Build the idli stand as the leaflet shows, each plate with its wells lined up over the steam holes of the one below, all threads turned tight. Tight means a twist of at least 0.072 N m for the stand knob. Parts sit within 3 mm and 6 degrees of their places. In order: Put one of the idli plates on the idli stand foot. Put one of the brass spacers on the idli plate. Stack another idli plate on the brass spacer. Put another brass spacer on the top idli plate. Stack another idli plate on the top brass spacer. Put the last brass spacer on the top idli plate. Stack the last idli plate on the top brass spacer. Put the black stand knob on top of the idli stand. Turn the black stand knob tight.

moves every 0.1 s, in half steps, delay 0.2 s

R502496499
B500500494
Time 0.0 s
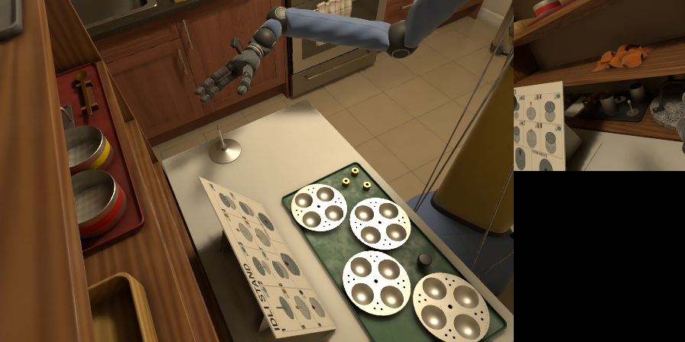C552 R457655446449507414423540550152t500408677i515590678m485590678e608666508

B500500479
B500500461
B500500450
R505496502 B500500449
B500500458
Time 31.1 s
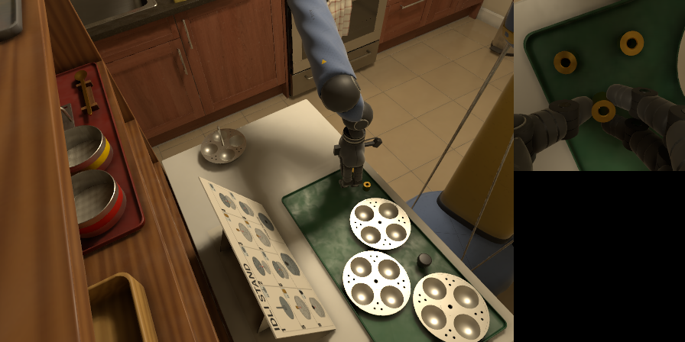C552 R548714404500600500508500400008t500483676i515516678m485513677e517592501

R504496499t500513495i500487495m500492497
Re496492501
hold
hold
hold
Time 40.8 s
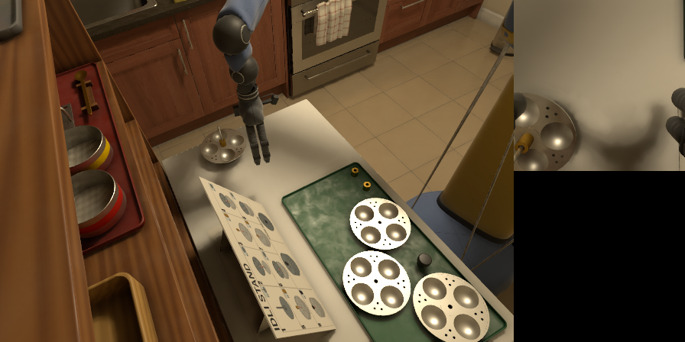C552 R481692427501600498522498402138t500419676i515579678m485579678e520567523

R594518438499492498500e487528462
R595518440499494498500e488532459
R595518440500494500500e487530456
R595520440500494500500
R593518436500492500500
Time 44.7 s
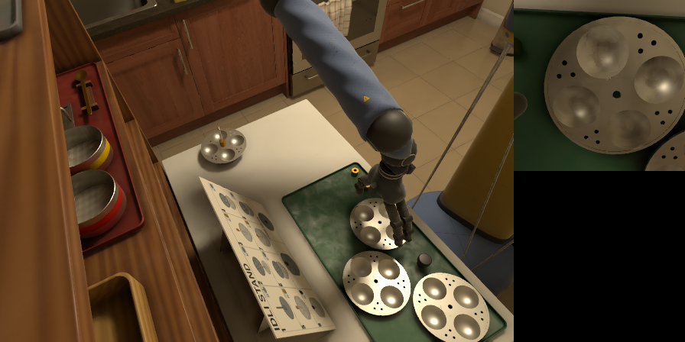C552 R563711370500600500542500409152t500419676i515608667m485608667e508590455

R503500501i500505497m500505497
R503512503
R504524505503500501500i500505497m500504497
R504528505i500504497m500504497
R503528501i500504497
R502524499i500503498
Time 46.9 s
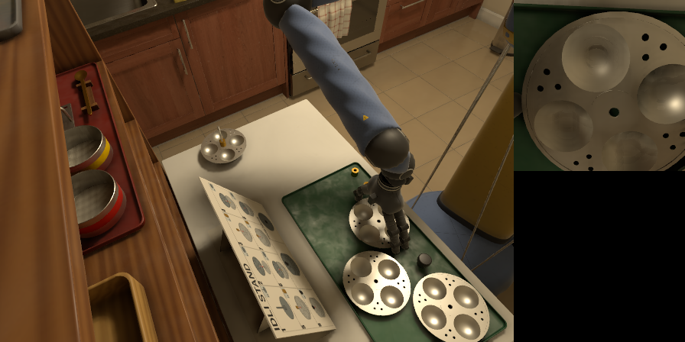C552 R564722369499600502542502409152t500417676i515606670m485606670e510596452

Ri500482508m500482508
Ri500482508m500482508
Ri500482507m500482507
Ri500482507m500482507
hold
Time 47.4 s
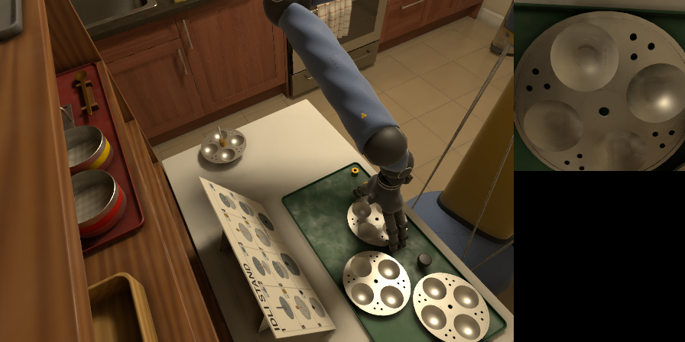C552 R564722369500600500542500409152t500410674i515596676m485597676e510596454

hold
Ri500501498m500501498
Ri500502498m500502498
hold
Rt500508503i500497501m500497501
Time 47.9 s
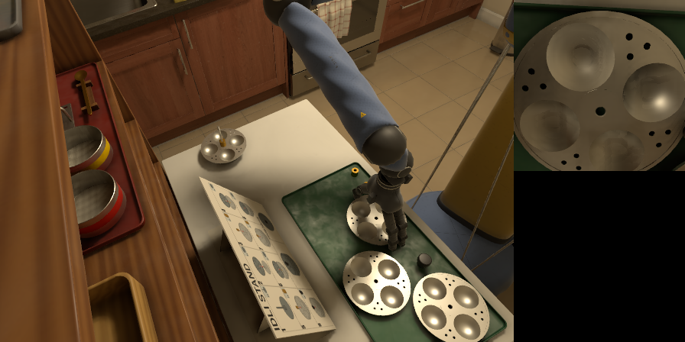C552 R564722369500600500542500409152t500408673i515595676m485595676e510596455

Rt500506502i500495502
hold
hold
hold
hold
Ri500491503m500491503
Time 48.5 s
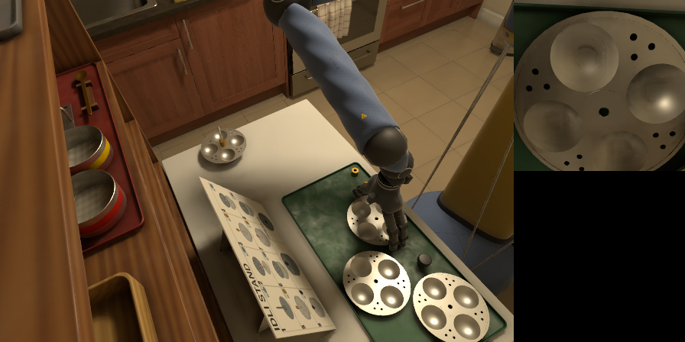C552 R564722369500600501542501409152t500410674i515597674m485598674e510596454

hold
hold
Ri500493503m500493503
Rt500508503
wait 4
R504498499
R505496496
R506492493
R506488493
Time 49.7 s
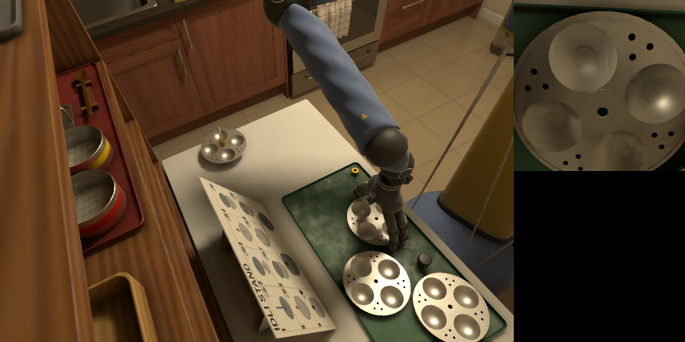C552 R564722369500600501542501409152t500409674i515595674m485596674e510596453

R506480493e494486496
R505472496
R503466497
R502468499
R502478499
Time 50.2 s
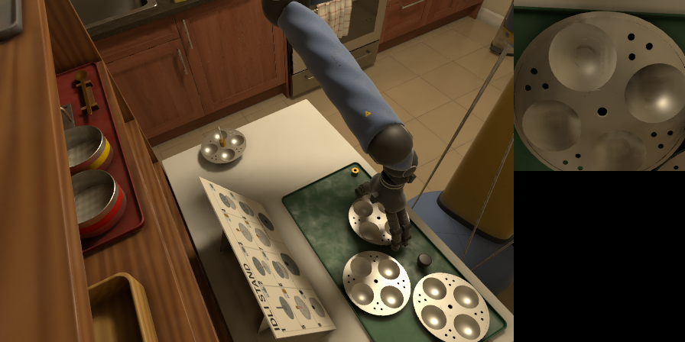C552 R565718368500600501542501409152t500409674i515595675m485595675e509594451

hold
hold
hold
R483492511
R463484525500498500500
R440476538500496500500
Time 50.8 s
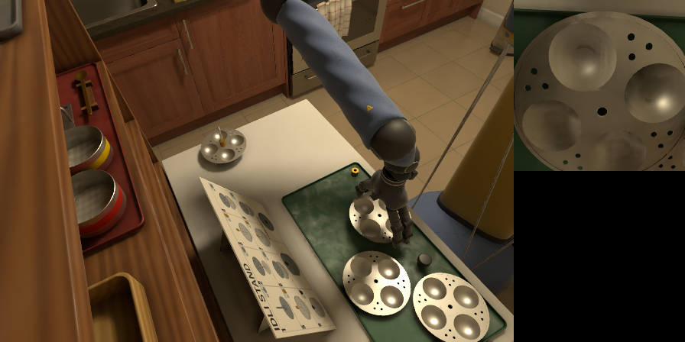C552 R565715368500600501542501409152t500409674i515595675m485595675e509592451

R430472547500494500500e488458580
R420468553500494500500e491452587
R415464557500496500500e495450592
R411460558500496500500e500450592
R413460562500494500500e504452593
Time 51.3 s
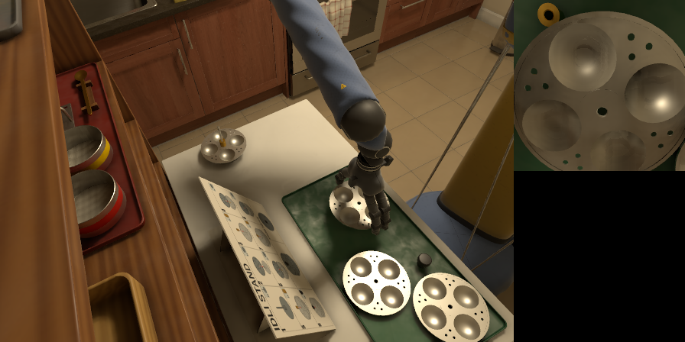C552 R549709378500600501546501411152t500409674i515595675m485595675e506584468

R414460561501494502500e507456585
R414460561501494502500e511458584
R415460563500494500500e515460582
R415460563500494500500e516458580
R416462565501494502500
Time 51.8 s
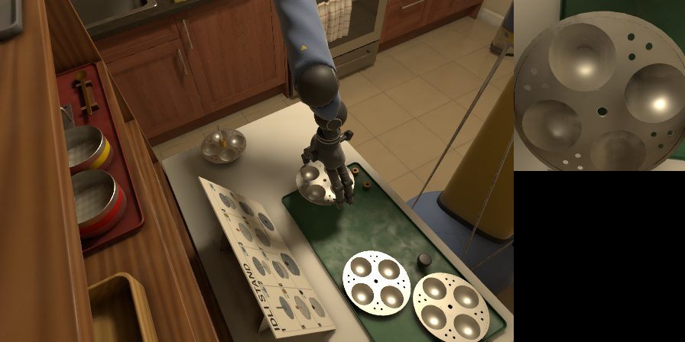C552 R526700394500600501550501413152t500409674i515595675m485595675e508571491

R415462563501494502500
R416466565503494501500
R414468566503494501500
R412470566501494502500e519474548
R413472568501494502500e517472545
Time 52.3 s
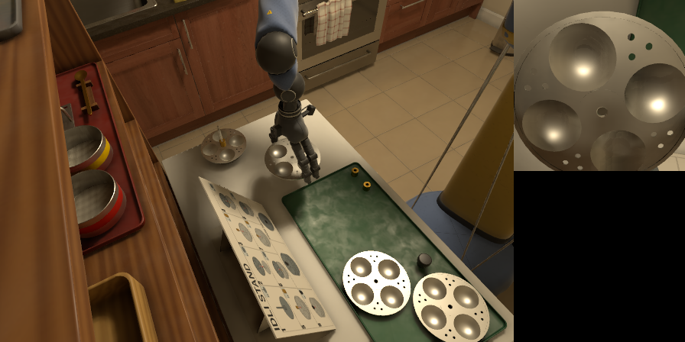C552 R503691411500600501555501417152t500409674i515595675m485595675e513562510

R413476568500494500500
R414480566500496500500
R413484568501496502500
R415490568501494502500
R412496566501494502500
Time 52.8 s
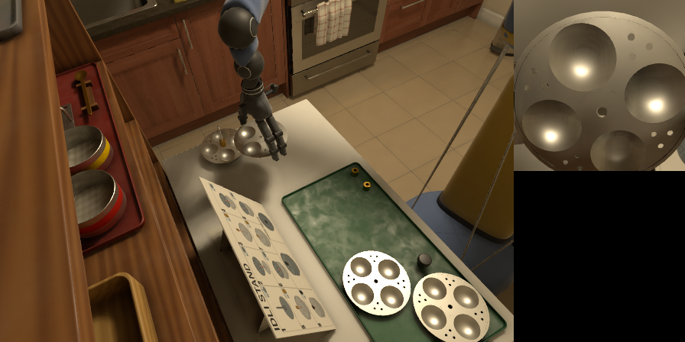C552 R480685429500600500560500420152t500409674i515595675m485595675e518556521

R412502566501494502500e500498500
R419506562503494501500e494498490
R429508554501496504500
R442510540501496504500
R457508532
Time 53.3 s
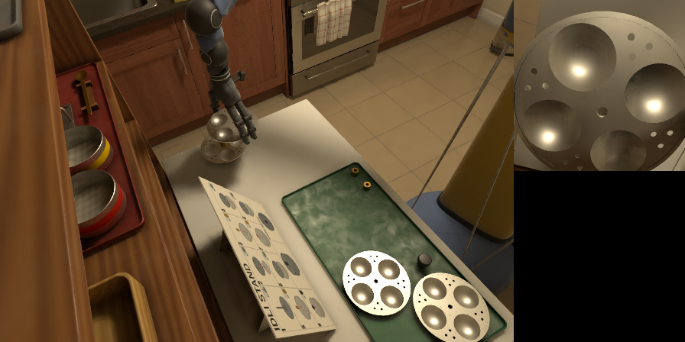C552 R457686447501600501564500423152t500409674i515595675m485595675e519555524

R478502515
hold
hold
hold
hold
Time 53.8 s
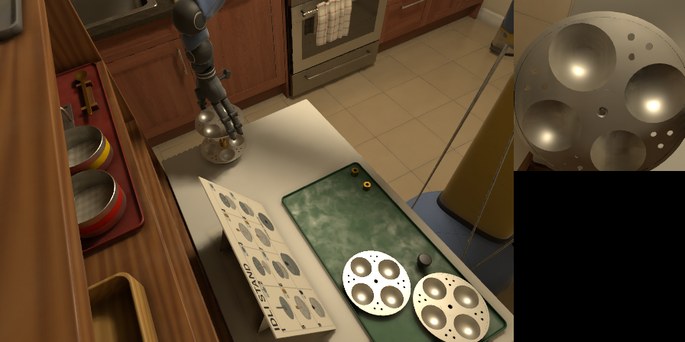C552 R446689454500600501566501424152t500409674i515595675m485595675e518556522

R498502494
R494506490500498500500
R493508488
R496508489
R500506494498500501500
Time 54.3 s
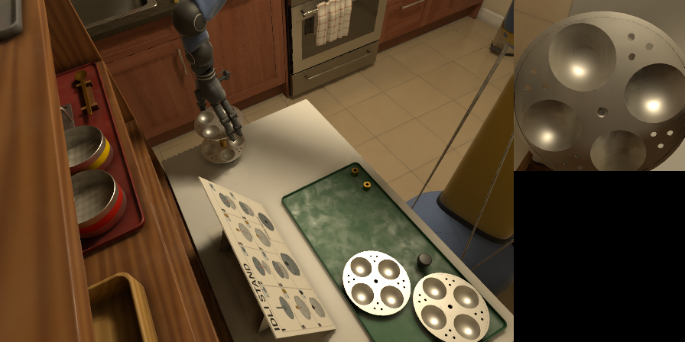C552 R446690453500600501566501425152t500409674i515595675m485595675e518556521

R502504499
R503504503
R504504500
R504504499
R502502499
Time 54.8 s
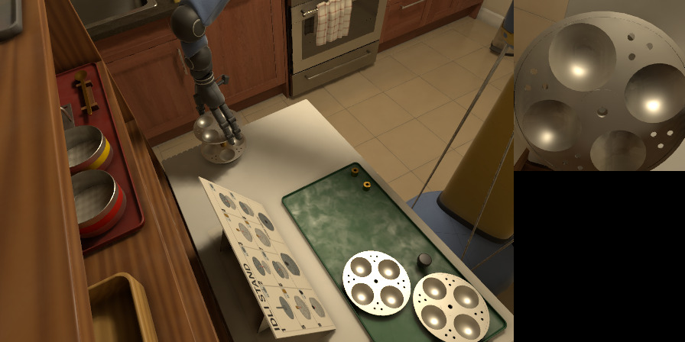C552 R445692452500600500566500425152t500409674i515595675m485595675e517558519

R502500499
hold
hold
hold
hold
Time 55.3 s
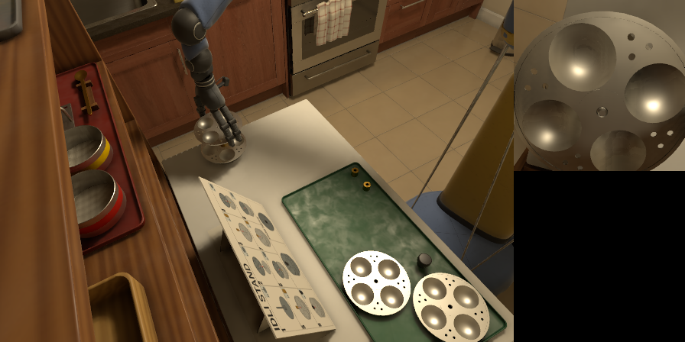C552 R445694452500600500566501425152t500409674i515595675m485595675e517558519

hold
R504494500
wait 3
R504498500
R504506500
R503520501
R503532501
R504538499
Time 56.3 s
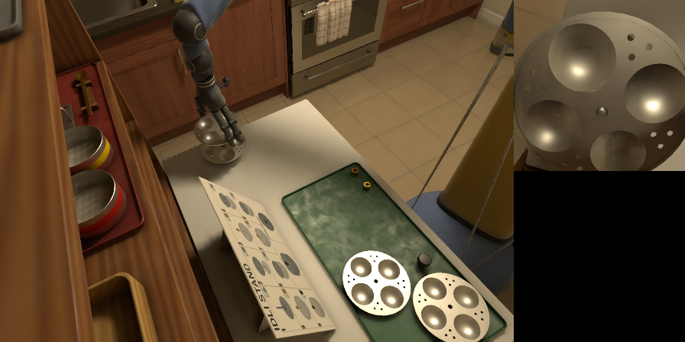C552 R445695452500600500566500425152t500409674i515595675m485595675e517559519

R504540499
R504538500e491518476
R504536500
R502524499
R504516500
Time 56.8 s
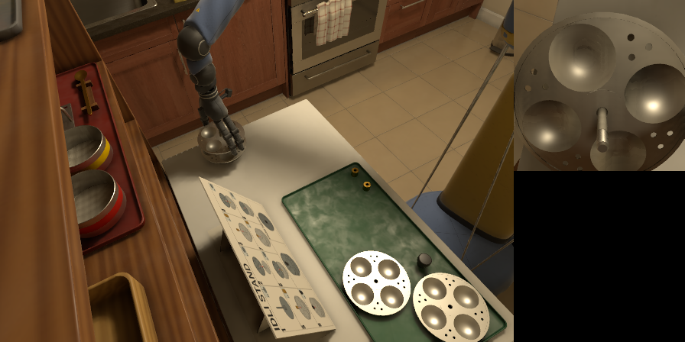C552 R445706452500600500566500425152t500409674i515595675m485595675e515563515

R504506500
R504502500
R502500499
hold
hold
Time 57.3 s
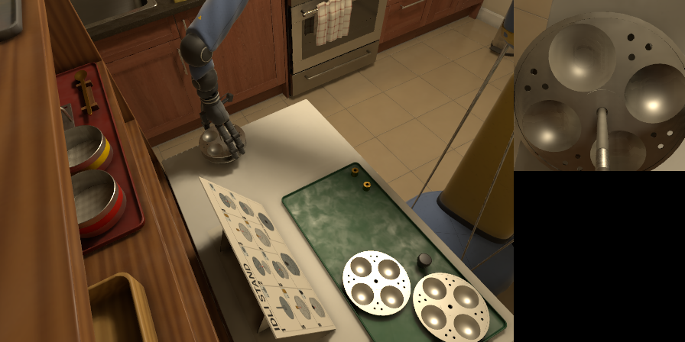C552 R445711452500600500566500425152t500409674i515595675m485595675e515565513

hold
Rt500493498i500500501m500500501
Rt500488494i500500501m500500501
Rt500486492i500499500m500499500
Rt500488493i500499500m500499500
hold
R503496501
